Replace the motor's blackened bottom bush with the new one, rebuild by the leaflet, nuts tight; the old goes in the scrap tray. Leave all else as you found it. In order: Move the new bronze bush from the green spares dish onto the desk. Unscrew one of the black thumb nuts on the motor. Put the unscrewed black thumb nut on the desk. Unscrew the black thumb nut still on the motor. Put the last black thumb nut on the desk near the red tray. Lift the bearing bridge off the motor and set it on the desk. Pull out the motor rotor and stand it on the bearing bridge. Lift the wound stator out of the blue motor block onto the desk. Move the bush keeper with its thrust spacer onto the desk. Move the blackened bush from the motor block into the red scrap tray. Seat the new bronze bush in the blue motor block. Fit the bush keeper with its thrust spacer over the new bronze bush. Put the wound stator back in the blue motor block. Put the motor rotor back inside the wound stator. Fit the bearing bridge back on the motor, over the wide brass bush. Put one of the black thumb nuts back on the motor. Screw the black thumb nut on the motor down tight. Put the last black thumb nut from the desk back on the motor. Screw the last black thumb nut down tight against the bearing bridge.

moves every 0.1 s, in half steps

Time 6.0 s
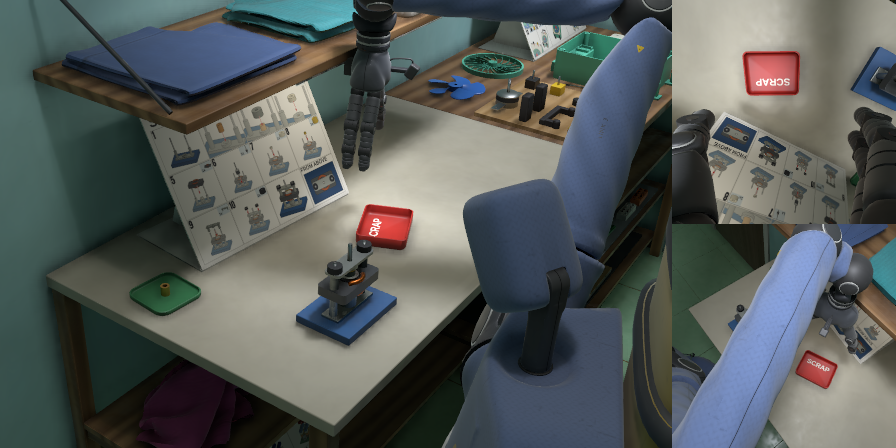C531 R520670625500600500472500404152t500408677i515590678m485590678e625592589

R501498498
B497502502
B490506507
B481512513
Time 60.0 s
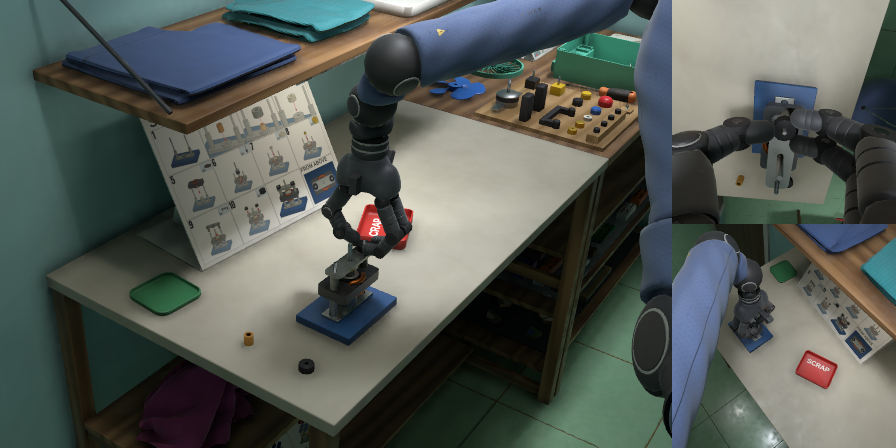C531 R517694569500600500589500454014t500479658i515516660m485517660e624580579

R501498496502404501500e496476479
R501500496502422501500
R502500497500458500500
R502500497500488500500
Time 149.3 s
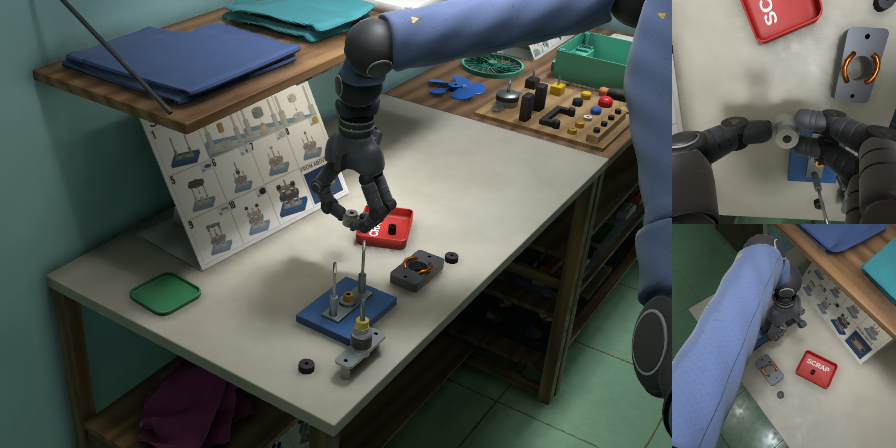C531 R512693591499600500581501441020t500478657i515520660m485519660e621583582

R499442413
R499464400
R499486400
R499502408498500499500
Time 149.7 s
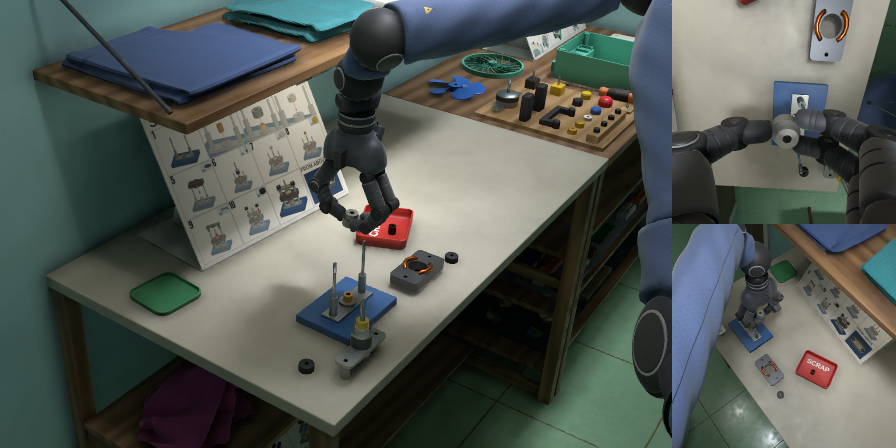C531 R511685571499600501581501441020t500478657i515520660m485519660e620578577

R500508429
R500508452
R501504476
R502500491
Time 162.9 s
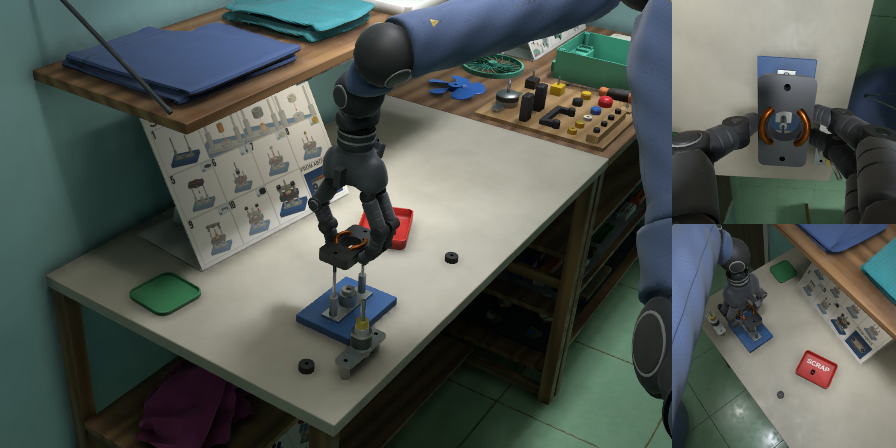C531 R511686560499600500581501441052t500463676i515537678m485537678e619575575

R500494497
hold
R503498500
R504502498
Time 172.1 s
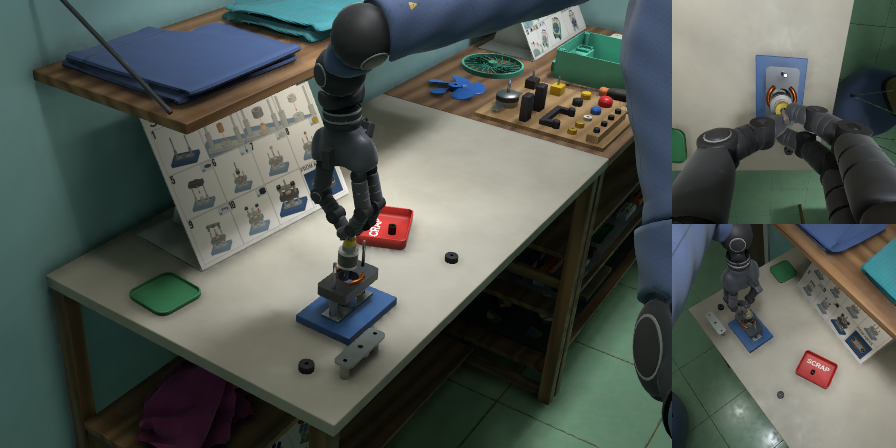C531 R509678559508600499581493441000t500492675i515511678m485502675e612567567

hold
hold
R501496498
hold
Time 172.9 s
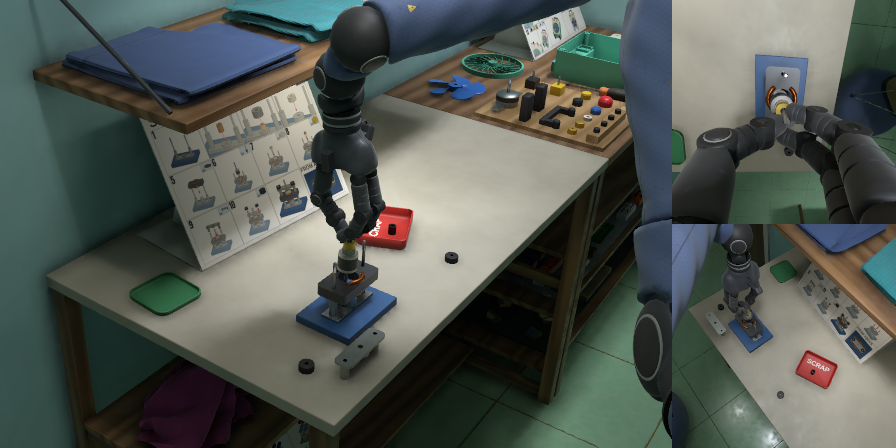C531 R509679559508600498581493441000t500492675i515511678m485502675e612568568

R502500497501500498500
R502506497501500496500
R502508497502500494500
R502506497502500494500
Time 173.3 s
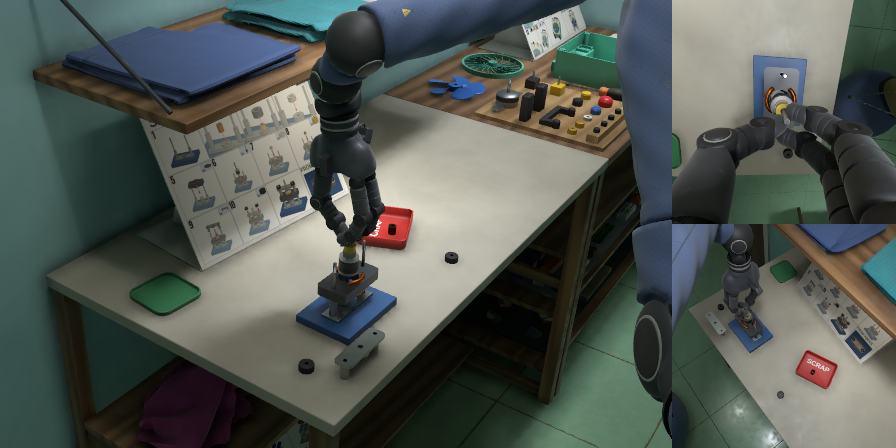C531 R509681558511599499581491441000t500492675i515511678m485502675e609567567

hold
hold
R501496498t500517491i500478489
hold
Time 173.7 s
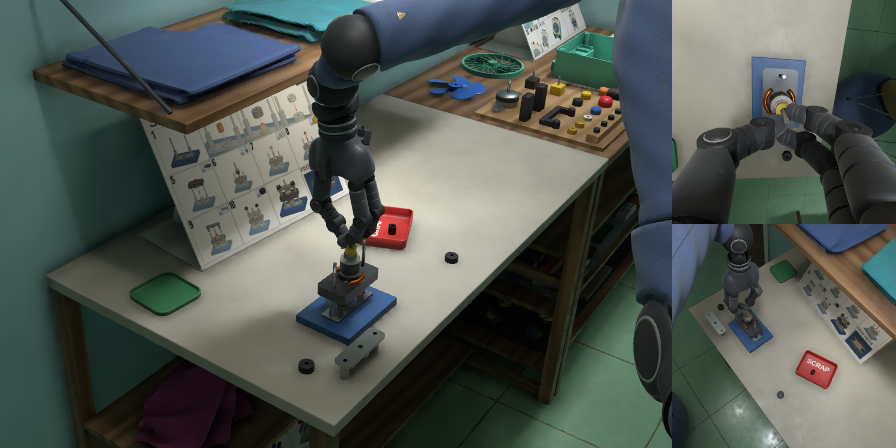C531 R509681558512599500580490441000t500492675i515511678m485502675e607567566

hold
hold
hold
hold
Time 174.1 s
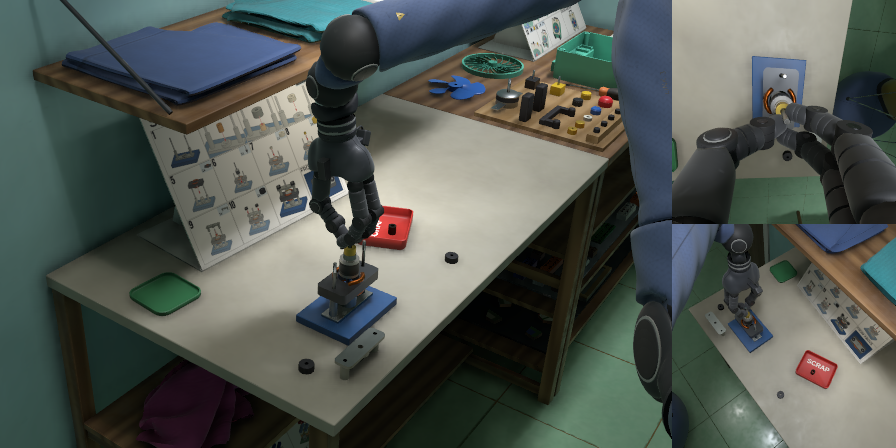C531 R509681558512599500580490441000t500492675i515511678m485502675e607567566

hold
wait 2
R502496497
R502498497
R502500497
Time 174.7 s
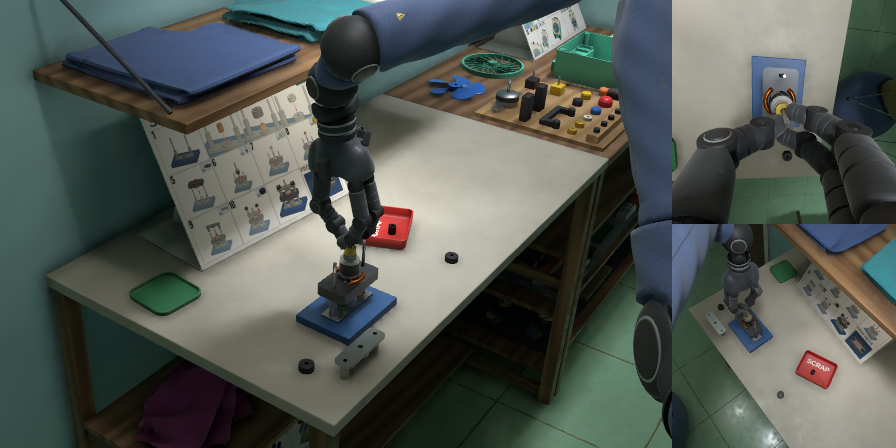C531 R509682558512599500580490441000t500492675i515511678m485502675e607567567

R501502498
R501502498
R503502500
R503500500
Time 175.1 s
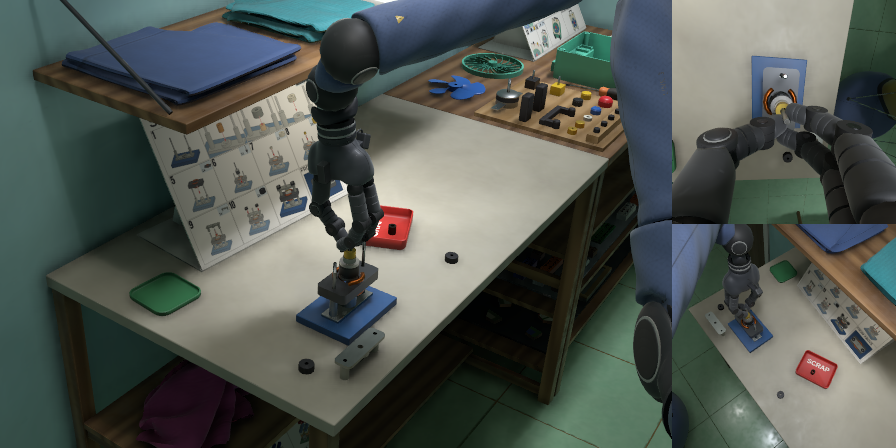C531 R509683558512599500580490441000t500492675i515511678m485502675e607568567

R501500498
hold
R502498497
R504500498
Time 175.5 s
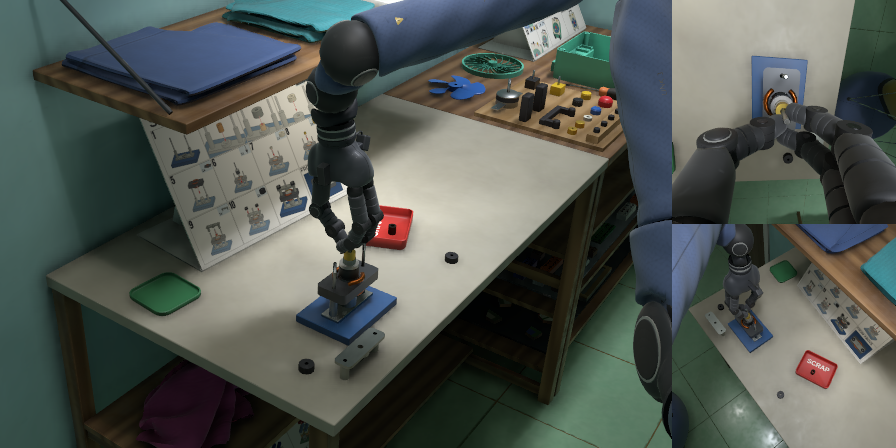C531 R509684558512599500580490441000t500492675i515511678m485502675e607568568

R503500500t500516492i500477488
R501500498
R501500498
R502502497
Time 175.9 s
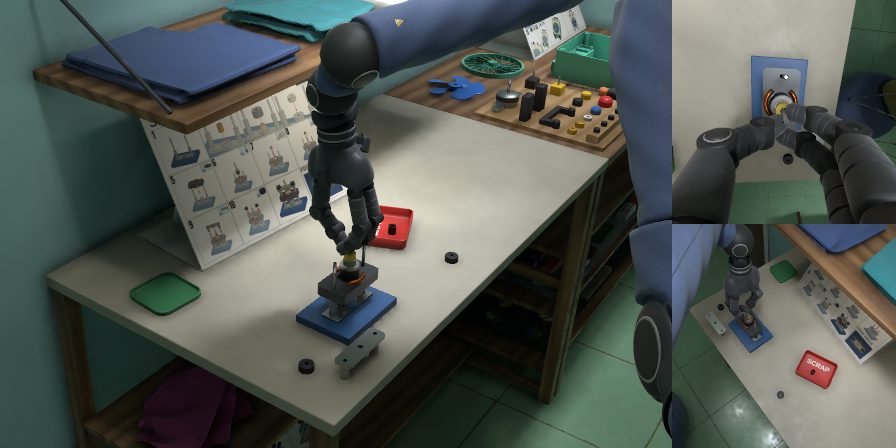C531 R509685558512599500580490441000t500492675i515510678m485502675e607568568

R502504497
R503496500
hold
hold
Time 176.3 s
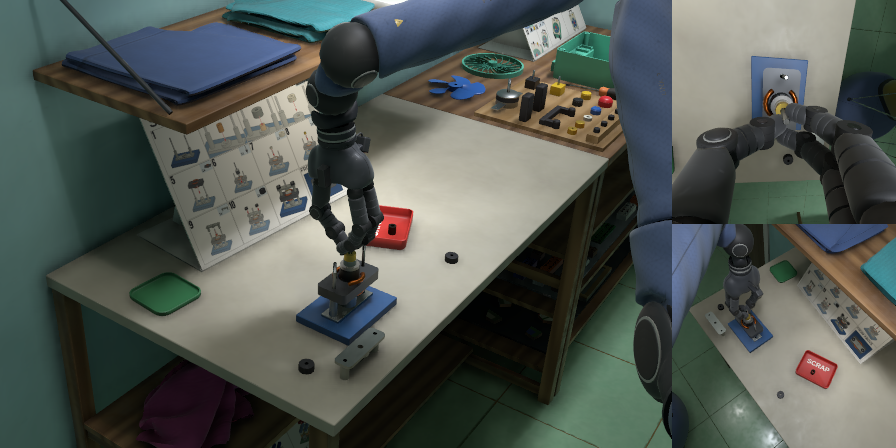C531 R509685559512599500580490441000t500492675i515510678m485502675e607568568

hold
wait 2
R502492497
R502488497
hold
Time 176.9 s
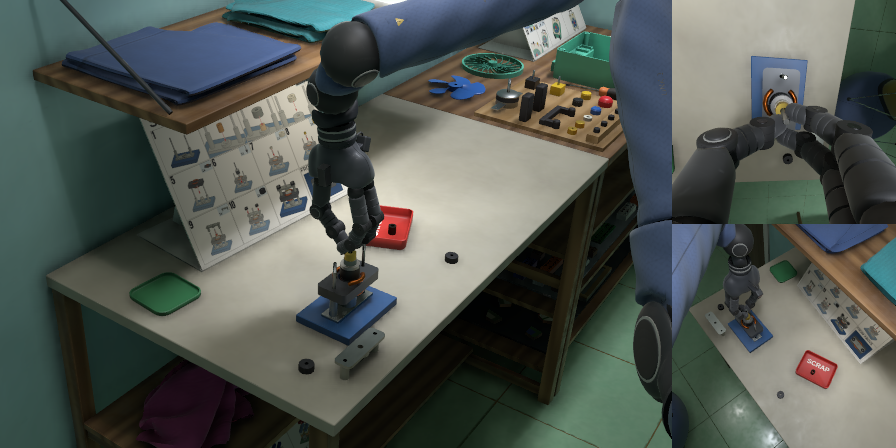C531 R509684558512599500580490441000t500492675i515510678m485502675e607568568

R501492498
hold
hold
hold
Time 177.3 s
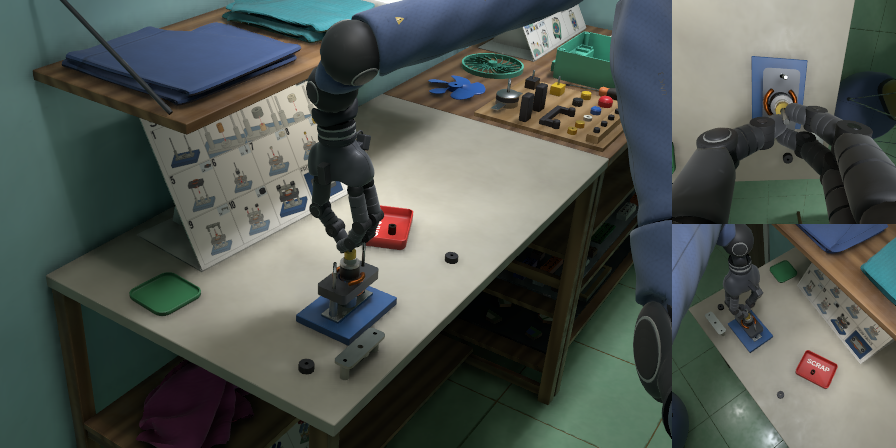C531 R509683559512599500580490441000t500492675i515510678m485502675e607568567

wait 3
R502496497
R501496496499502502500
R501498496
R501500498
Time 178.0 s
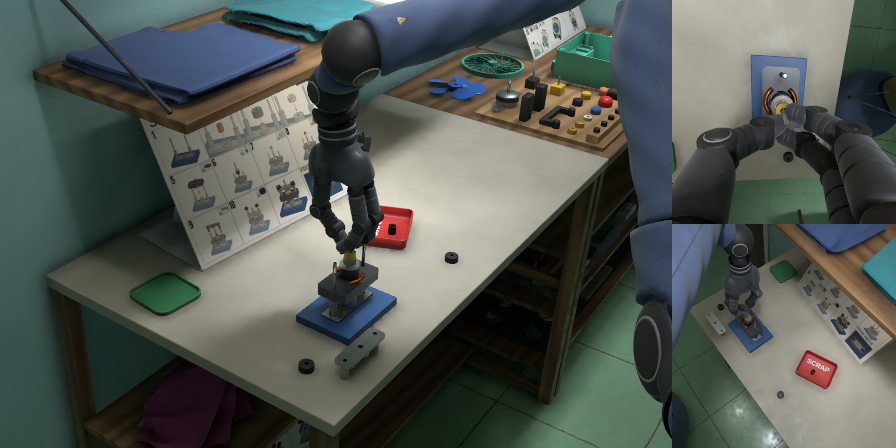C531 R509684558512599499580490441000t500492675i515510678m485502675e607569568

R501500498
R501500498
R504500498
R504502498
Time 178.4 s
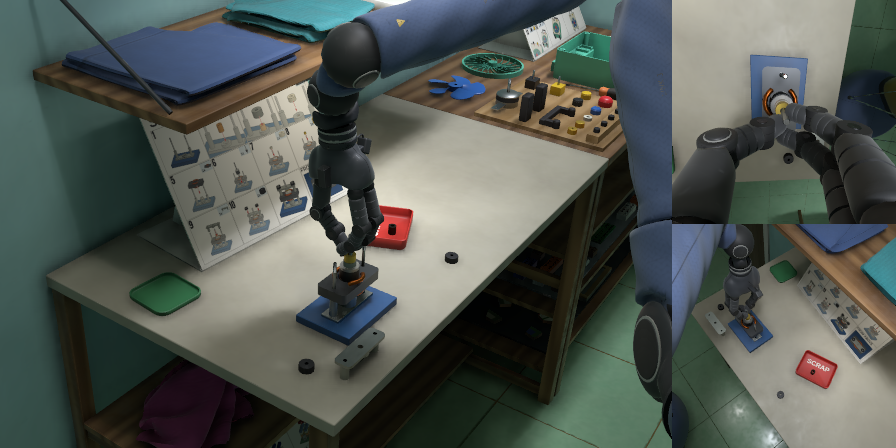C531 R509685558512599499580490441000t500492675i515510678m485502675e607569569

R501502498
R501502498
R501504498
R501504498
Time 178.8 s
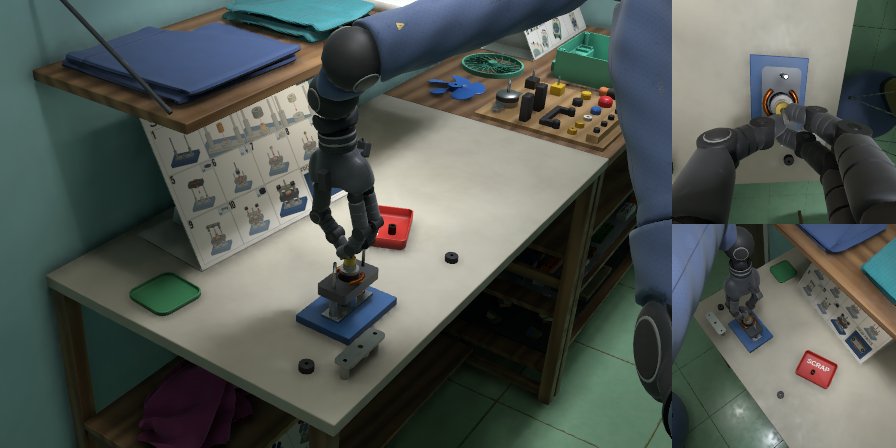C531 R509687558512599499580490441000t500492675i515510678m485502675e607570570

hold
hold
hold
hold
R502504497502500501500
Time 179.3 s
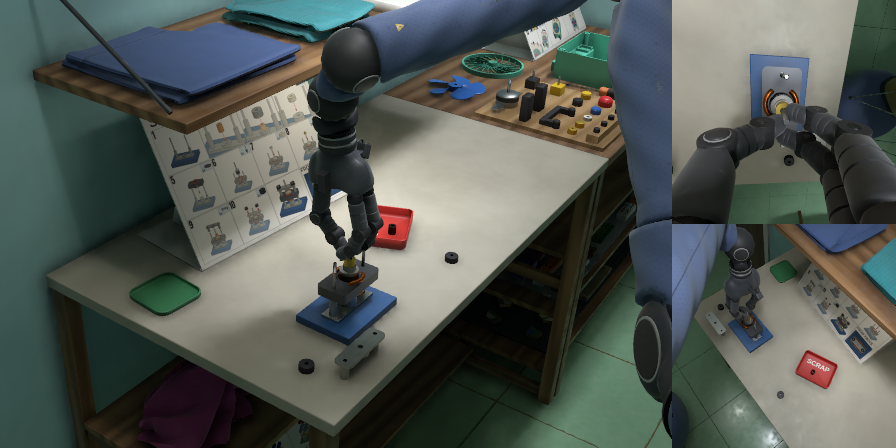C531 R509687558511599499580490441000t500492675i515510678m485502675e607570570

R504512498500498503500t500512495i500482492m500493497
R504508498t500504499i500494498m500498499
Rt500499500i500501500m500501500
Rt500498500i500502500m500502500
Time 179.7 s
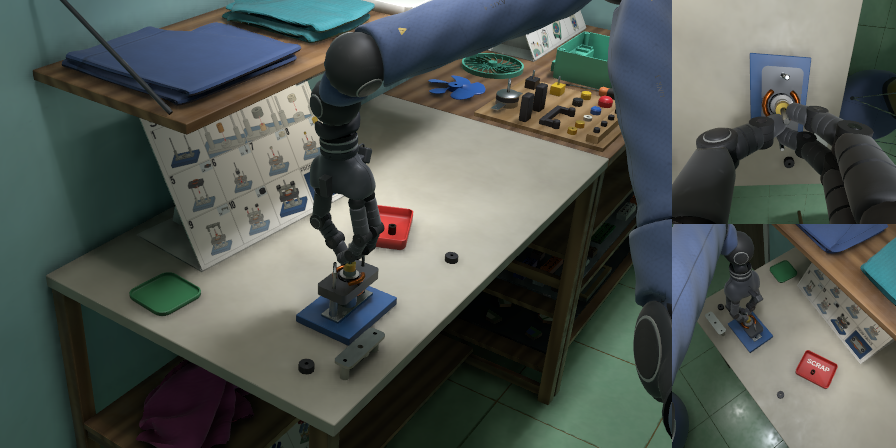C531 R509689558510599499581491442000t500490676i515512678m485503675e607572571

R501498498t500497499i500503499m500503499
Rt500496500i500503500m500504500
Rt500492500i500506499m500510501
Rt500493501i500504500m500510503
